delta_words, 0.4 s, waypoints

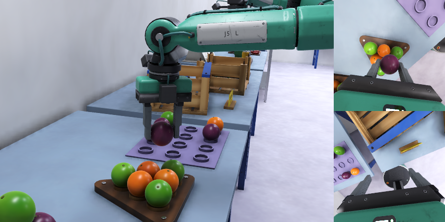R 258 149 1486, 0 100 0, 49 0 87, 110. L 1 271 806, 0 100 1, 97 -1 25, 52. Camera 415, 1 27 96, 100 -4 0

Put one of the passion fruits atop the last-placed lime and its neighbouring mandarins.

R right 0 L left 9 down 13 near 60 tipaway 0 close 3
